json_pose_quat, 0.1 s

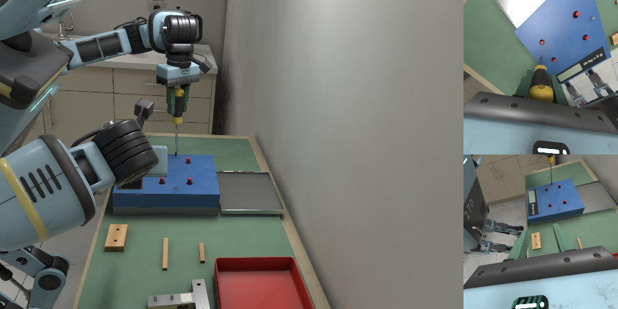R 409 -262 1037, 0 83 -56, 100 0 1, 48. L 489 99 1029, 0 0 -100, -77 -63 0, 33. Base. Camera 463 -920 1393, 17 89 -43, 99 -14 9
{"right": {"position": [0.409, -0.262, 1.037], "rotation": [0.330, -0.621, -0.627, -0.336], "gripper": 0.048}, "left": {"position": [0.489, 0.099, 1.029], "rotation": [0.000, -0.904, 0.427, 0.002], "gripper": 0.033}, "base": [0.000, 0.000, 0.000]}

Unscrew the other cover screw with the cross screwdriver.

{"left": {"position": [0.489, 0.098, 1.027], "gripper": 0.000}}
